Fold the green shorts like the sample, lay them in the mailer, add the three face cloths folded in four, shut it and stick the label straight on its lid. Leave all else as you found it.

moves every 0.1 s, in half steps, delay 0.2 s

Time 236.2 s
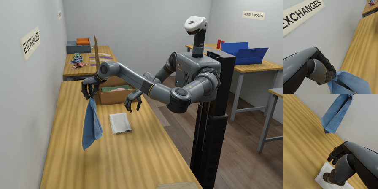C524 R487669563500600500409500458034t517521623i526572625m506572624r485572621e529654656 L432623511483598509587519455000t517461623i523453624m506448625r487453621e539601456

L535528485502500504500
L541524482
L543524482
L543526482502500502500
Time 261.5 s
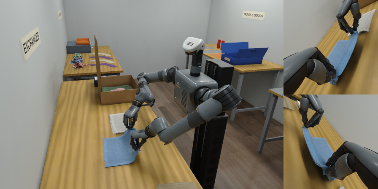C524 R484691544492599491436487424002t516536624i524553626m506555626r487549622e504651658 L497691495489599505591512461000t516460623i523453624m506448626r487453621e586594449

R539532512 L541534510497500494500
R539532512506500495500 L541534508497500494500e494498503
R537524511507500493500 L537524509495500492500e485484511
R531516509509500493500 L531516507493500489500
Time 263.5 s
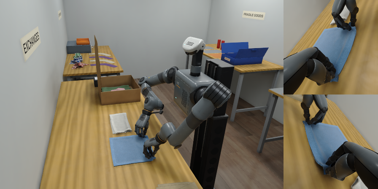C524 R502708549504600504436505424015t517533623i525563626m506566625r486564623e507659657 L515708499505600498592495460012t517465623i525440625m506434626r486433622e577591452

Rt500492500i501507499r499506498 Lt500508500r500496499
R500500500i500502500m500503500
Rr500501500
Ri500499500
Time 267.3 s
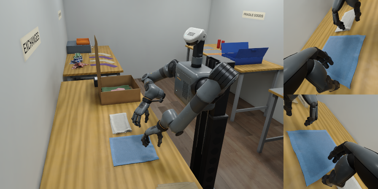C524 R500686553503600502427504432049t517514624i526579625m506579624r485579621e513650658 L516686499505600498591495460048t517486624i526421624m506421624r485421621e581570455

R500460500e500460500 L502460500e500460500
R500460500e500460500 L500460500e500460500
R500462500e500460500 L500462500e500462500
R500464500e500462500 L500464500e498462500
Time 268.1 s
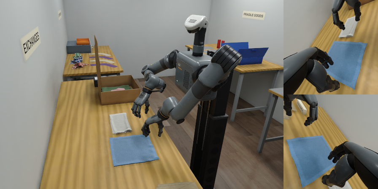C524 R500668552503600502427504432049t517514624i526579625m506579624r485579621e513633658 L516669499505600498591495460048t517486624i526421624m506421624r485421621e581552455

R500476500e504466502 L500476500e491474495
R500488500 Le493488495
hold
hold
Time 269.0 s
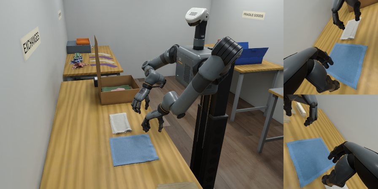C524 R500663553503600502427504432049t517514624i526579625m506579624r485579621e513626658 L516664499505600498591495460048t517486624i526421624m506421624r485421621e580547454

L482490482501490510500e521512488
L475488472501486512500e532518481
L471484465499482516500e540526478
L468482457500480520500e546534476
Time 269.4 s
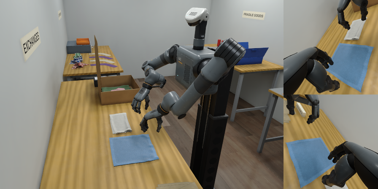C524 R500663553503600502427504432049t517514624i526579625m506579624r485579621e513626658 L512662495499600499594501467048t517486624i526421624m506421624r485421621e584549452

L469484449502476522500e552542475
L470486440502472522500e556552475
L472490438500468520500e558564475
L480496438502466518500e558574477
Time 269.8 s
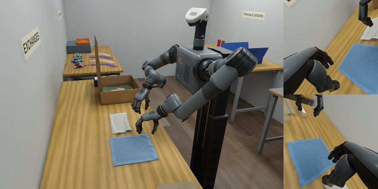C524 R500663553503600502427504432049t517514624i526579625m506579624r485579621e513626658 L505658484483599499597516485049t517486624i526421624m506421624r485421621e595558446

L488506439503464514500e557584483
L493516446503464512500e555594487
L498528456505466506500e546600494
L501538468506468501500e536608501
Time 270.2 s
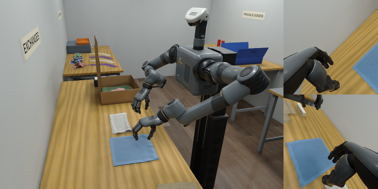C524 R500663552503600502427504432049t517514624i526579625m506579624r485579621e513626658 L501660471473596495596527512049t517486624i526421624m506421624r485421621e608576442

L502546482506472497500e529612509
L502548500505478493500e518612516
L497550516505482491500e504610522
L491548529505488487500e492604525
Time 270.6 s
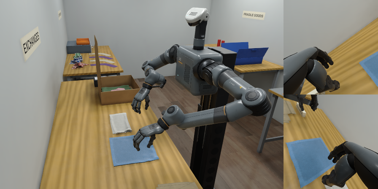C524 R500663552503600502427504432049t517514624i526579625m506579624r485579621e513626658 L501669467476597495591524533049t517486624i526421624m506421624r485421621e614600444

L486542540505496486500e481598530
L483538550505502486500e473590533
L479532556503506486500e465580533
L479524560501508486500e461568534
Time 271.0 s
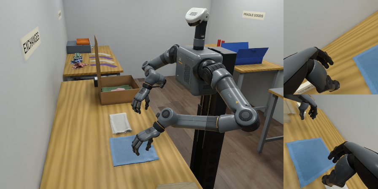C524 R500663553503600502427504432049t517514624i526579625m506579624r485579621e513626658 L499679476487599498592513537049t517486624i526421624m506421624r485421621e610622450

L481518560503510488500e463556532
L483512556503512490500e466546527
L486508547501512492500e470536523
L489504537499510494500e476526518
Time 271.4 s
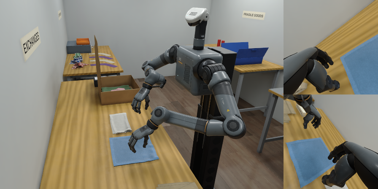C524 R500663553503600502427504432049t517514624i526579625m506579624r485579621e513626658 L495684489496600500595504530049t517486624i526421624m506421624r485421621e602636457

L494502525502506496500e483516514
L497500512
hold
L500500500500500500500
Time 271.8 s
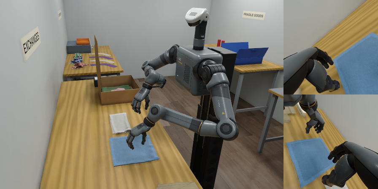C524 R500663553503600502427504432049t517514624i526579625m506579624r485579621e513626658 L493684495500600500597500525049t517486624i526421624m506421624r485421621e599640460

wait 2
R487524495500510502500 L500510500
R475550488500520502500 L498522502500502500500
R470560485498522500500 L496528502
R468558483498522502500 L494526503
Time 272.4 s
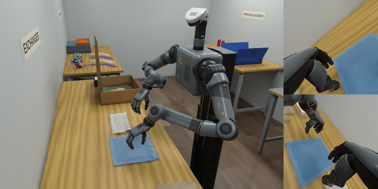C524 R498667552502600503423503436049t517514624i526579625m506579624r485579621e514629656 L493686495500600500597500525049t517486624i526421624m506421624r485421621e599640460

R470558485500522502500 L494526503500502500500
R471558487500524502500e507526471 L496526502
R471558487498524502500e507524471 L498526502
R470558485498522502500 L496526502
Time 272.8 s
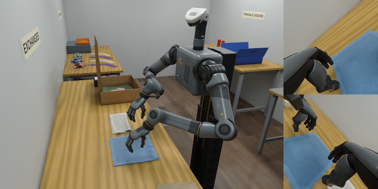C524 R491680549502600502413503450049t517514624i526579625m506579624r485579621e516636650 L492692496500600500597500524049t517486624i526421624m506421624r485421621e598642462

R470556485498522502500 L496526502498502500500
R470556485498522502500 L496526502
R470558485498522502500 L496526502500502500500
R473554486500522502500 L496524502
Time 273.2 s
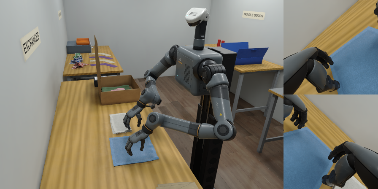C524 R485693545501600501406501466049t517514624i526579625m506579624r485579621e518642642 L491698496500600499597500523049t517486624i526421624m506421624r485421621e597643464

R483532494500514502500e502508478 L498514500
R494510499 L500504500
hold
hold
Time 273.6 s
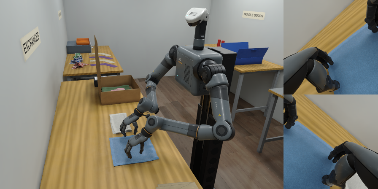C524 R480702543500600501402500478049t517514624i526579625m506579624r485579621e519644637 L490702496500600500598500522049t517486624i526421624m506421624r485421621e597644465

R502512500 L500512500
R500526498 L498526500
R500532498 L498532500
R500532498 L498528500
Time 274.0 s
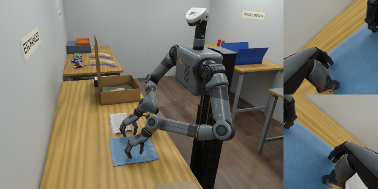C524 R480704543500600500402500478049t517514624i526579625m506579624r485579621e520645637 L491704496500600500598500522049t517486624i526421624m506421624r485421621e597645466

R500524500 L500522502
R500516502 L500516500
R502514500 L500514500
R502512500 L500512500
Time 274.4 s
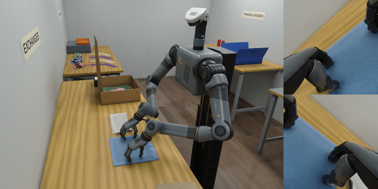C524 R480710543500600501402500478049t517514624i526579625m506579624r485579621e521646636 L490710497500600500598500522049t517486624i526421624m506421624r485421621e597646467

R500508500
R500508500 Lt500499500
Li500500501
Rt500501500 Lm500499501
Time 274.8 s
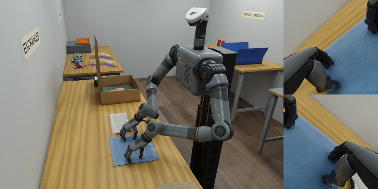C524 R480711543499600500402499478049t517514624i526579625m506579624r485579621e521646635 L490710497499600499598501522048t517486624i526421624m506421624r485421621e597646468

Rt500503500i500497500m500498500r500497500 Lt500495500i500502501m500502501r500503500
Rt500505500i500495500m500495500r500495500 Li499505500m500505500r500505500
Lt500494500i499506500m500505500
Rt501505500i500495500m500495500r500495500 Lt500495500i499507500m500505500r500505500
Rt501505500i500495500m500496500r500495500 Lt500495500i499507500m500505500r500505500
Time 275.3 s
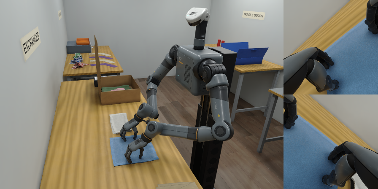C524 R480711543499600500402499478043t516516624i526575625m506575624r485575621e521647635 L490710497499600499598501522042t516483624i526424625m506425625r485425621e597646468

Ri500495500m500496500r500495500 Lt500495500i499507500m500505500r500505500
Rt500505500i499495500m500496501r500495500 Lt500495500i499508499m500505500r500505500
Rt500506500i499495500m500496501r500495500 Lt500494499i499508499m500505500r500505500
Rt500506500i499494500m500495500r500495500 Lt501494499i499508499m500505500r500505500
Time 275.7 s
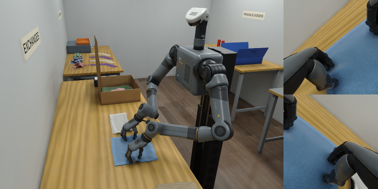C524 R480711543499600500402500478036t516518624i526570625m506571624r485569621e521647635 L490710497499600500598501522031t516478624i526430625m506431625r485431621e597646468

Rt501507500i499494500m500494500r500495500 Lt501494500m500505500r500505500
Rt501507500i499494500m500494500r500495500 Li500505500m500505500r500505500
Rt501507500i499494500m500495500r500495500 Lt500496500i500505500m500505500r500505500
Rt500507500i499493500m500494500r500495500 Lt500494500i500505500m500505500r500505500
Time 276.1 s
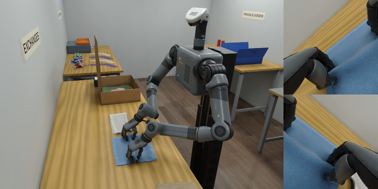C524 R480711543499600500402499478024t516523624i525564625m506564625r486563621e521647635 L490710497499600500598501522019t517473624i525438625m506437624r486437621e596646468

Rt500508499i499493499m500495500r500495500 L502510498t500494500i499505500m500505500r500505500
Rt500508499i499493499m500495500r500495500 Lt500494500i499505500m500505500r500505500
Rt500508500i499493500m500495500r500495500 Lt500493500i499506500m500505500r500505500
Rt500506500m500495500r500495500 Lt500493499i499507499m500505500r500505500
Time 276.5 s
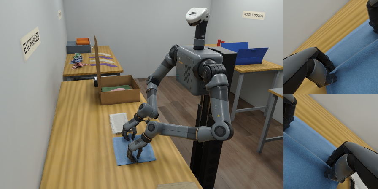C524 R480711543499600500402499478010t516531624i524556625m506558625r487557621e521647635 L490710497499600500598501522009t516468624i524443625m506443625r487444621e596646468

Rt501507500i499493499m500495500r500495500 Lt500492499i500504499m500505500r500505500
Rt501504499m500494499r500495500 Lt501497499i500502499m500506499r500505500
Rm500493499r500496500 Lt501495499i500504499m500502499r500504500
Rt501506498i500497499m500495499 Lt502482494i499512496m500505497
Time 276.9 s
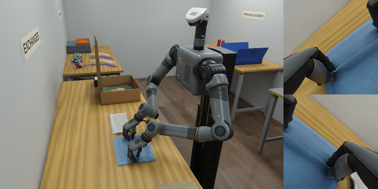C524 R480711543499600500402499478004t516533625i524552625m506554626r487550621e521647635 L490710497499600500598501522004t516466625i524444626m506446626r487450621e596646468

Rt502519494i499491496m500496497 Lt504470487i498518492m500508495
Rt504532488i499484493m500493495 Lt505462481i498523489m500511494
Rt505540482i498478490m500490494
Lt506464482
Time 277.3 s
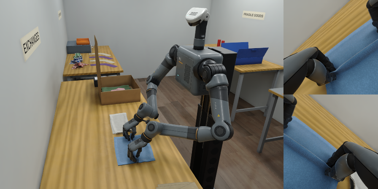C524 R480711543499600500402499478002t516534624i524551625m506553625r487548621e521647635 L490710497499600500598501522001t516464624i524447625m506446625r487452621e596646468

hold
Rt506539481m500488494
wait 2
R500492502 L502494498
R500476502500498500500e489490509 L502478498e499490486
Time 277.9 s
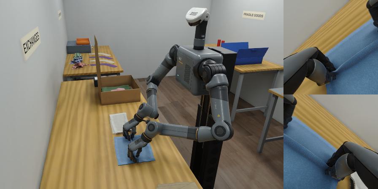C524 R480711543499600500402499478001t516535624i524550625m506553625r487548621e521647635 L490710497499600500598501522001t516464624i524447625m506446625r487452621e597646468

R498466502500496500500i498478489 L500466498
R498460502 L500462500
R500460500500496500500 L502462502
R498460500 L498462500
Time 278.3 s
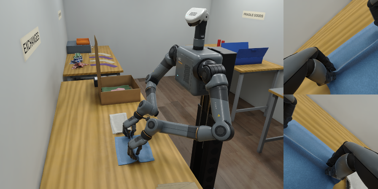C524 R480704543500600500403500476000t516535624i524551625m506553625r487548621e519645637 L490704497500600500598500522001t516464624i524447625m506446625r487452621e597645465

R488456497500498502500 L490458497500500502500
R477452492500500504500 L481452494498500504500
R473450490499500506500 L477450492499500506500
R473450490499500506500e480484496 L475450492499500506500
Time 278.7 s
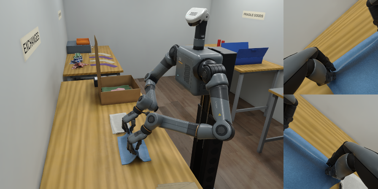C524 R477695542498600500403498475000t516535624i524551625m506553625r487548621e517643638 L488695496498600499597502522001t516464624i524447625m506446625r487452621e595643463

R473450492499500506500e478484496 L475450492499500506500
R473450492499500508500e482486496 L477450492499500506500
R473450492499500508500e483486494 L477450492499500506500
R471452491499500508500e483486494 L475452492497500508500
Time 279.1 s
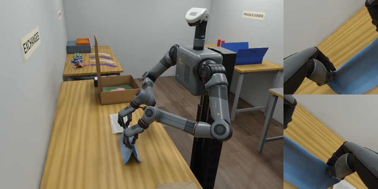C524 R471683540493600498404493475000t516535624i524551625m506553625r487548621e513640637 L483684494493600498597507522001t516464624i524447625m506446625r487452621e592642461

R467468489497500508500e485488493 L469468491497502510500
R461484488497500510500 L461484488497502510500
R457494488497500512500 L457492486497500512500
R455494488495500513500 L455494488497500514500
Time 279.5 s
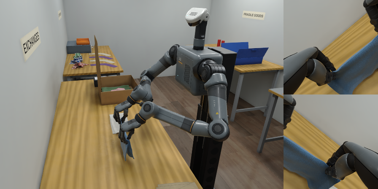C524 R463676538486599497404486475000t516536624i524551625m506554625r487548621e509637635 L475676492486599496597514521001t516464624i524446625m506446625r487452621e588641461

R457492488495500513500 L457494488497500512500e478502504
R459492488497500512500 L459492488497500512500e478500502
R457494488497500512500 L457492486497500514500e480502506
R457494488495500514500 L457494486497500514500
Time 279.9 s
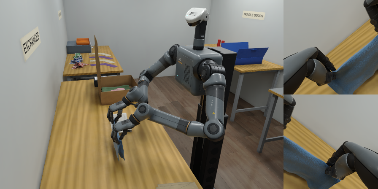C524 R453674535477597494406476476000t516536624i524551625m506554626r487548621e508636632 L465674489477597494595524521001t516463624i524446625m506446625r487452621e583641462

R457494488495500513500 L457494488497500512500
R461496488497500512500 L461496490497500512500
R479506494 L481508494
R502522500 L502522500
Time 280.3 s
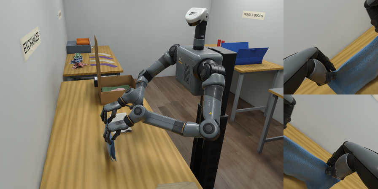C524 R443673532468594492409467476000t516536624i524551625m506554626r487548621e506635629 L455673487468594492592533520001t516463623i524446625m506445625r487452621e578642464

R513528505e507506505 L512528503
R516526504e507506507 L514526505
R521522506498500502500e509510511 L523522506500500502500
R529518507 L529518507498500504500
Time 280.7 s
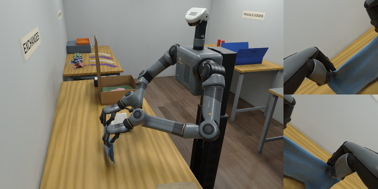C524 R445678533467594492409466476000t516536624i524551625m506554626r487548621e507636629 L457679487467594492592534520001t516463623i524446625m506445625r487452621e581644466

R535516509498500502500 L533516509
R535516511 L535516509500500502500
R533516511500500504500 L535516509500500502500
R531516509 L533516509498500504500e535502505
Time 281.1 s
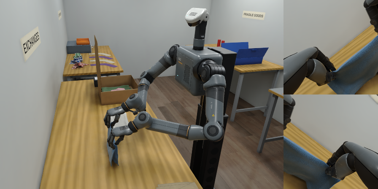C524 R452682534465593491410464477000t516536624i524551625m506554626r487548621e511639632 L464682488465593492591536520001t516463623i524446625m506445625r487452621e588647467

R533522509498500504500 L531522509498500504500
R531526507 L531526509500500504500
R531528509498500504500 L531528509500500504500
R531526509 L531528507498500504500
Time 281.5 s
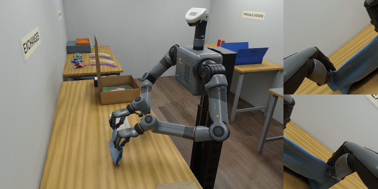C524 R458687536462592490411461477000t516536624i524551625m506554626r487548621e515642635 L471687490462592491590539520001t516463623i524446625m506445625r487452621e596648469

R531528509500498504500e513506509 L531528507498500504500
R531528507498498504500e511506507 L531528509498500504500
R531528507498500504500 L531528509498500504500
R531526509498500504500 L531526509500500504500
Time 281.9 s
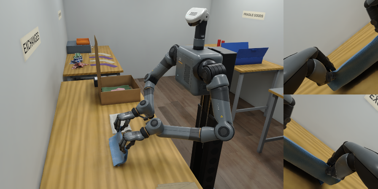C524 R465693538459591489412458477000t516536624i524551625m506554626r487548621e518644637 L477693492459591490589542520001t516463623i524446625m506445625r487452621e604650474

R533526509498500504500 L533526509500502504500
R533526511498500504500 L535526509499502506500
R535524511498500504500 L537524509499500506500
R535524511500500504500 L537522509498500504500e537500531
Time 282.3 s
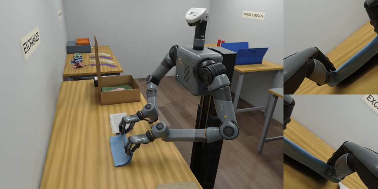C524 R472699540456589488414455477000t516536624i524551625m506554626r487548621e522647638 L484699494456589490587545519001t516463623i524446625m506445625r487452621e612651480

R537524509500500504500 L535524509498500504500e535498529
R535524509498500504500 L535524509498500504500e533500535
R535524511498500504500 L537524509500500504500e533500535
R533522509498500504500 L535522509500500504500e531498529
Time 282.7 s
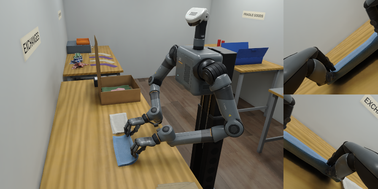C524 R480704542453588488415452478000t516536624i524552625m506554626r487548621e527649639 L492704496453588489586548519001t516463623i524446625m506445625r487452621e620651488

R521514506 L521514506e518498516
L506504501500500502500e505498506
hold
hold
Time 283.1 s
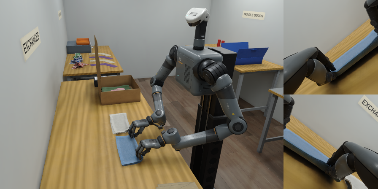C524 R485707543452587487416450478000t516536624i524552625m506554626r487548621e529650640 L497707497451587489585550519001t516463623i524446625m506445625r487452621e624651492

hold
hold
Rt505534484i498481491m500490494r500502500 Lt505469486i498519491m500510495r500498500
Rt503516493i500495497m500500497r499508500 L500500500t503486494i500505497m500500498r499490501
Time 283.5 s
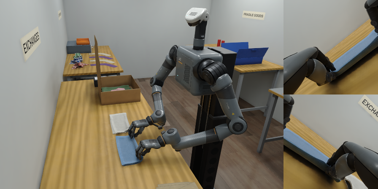C524 R485707543452587487416450478000t516536624i524552625m506554626r487548621e529650640 L497707497451587489585550519001t516463623i524446625m506445625r487452621e624651492

R502500500t501495499i501512500m500512499r498518500 Lt501506499i501488500m500489499r499485500
Rt501487500i502516500m500515499r499515500 Lt501514500i501485499m500488499r499484500
Rt501484501i502518500m500514500r499508499 Lt501516501i501485499m500487500r499490499
Rt500489500i501510499m500506500r499507500 Lt500510501i501492499m500493500r499492500
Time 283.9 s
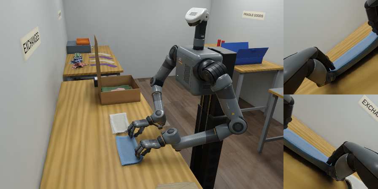C524 R485707543452587487416450478014t517533623i525562625m506564625r486563621e529650640 L497707497451587489585550519015t517468623i525437625m506436624r486438621e624651492

Rt500497500i500503499 Lt500503500i500498500
Ri500499500
Ri500499500 Lm500501500
L502500502
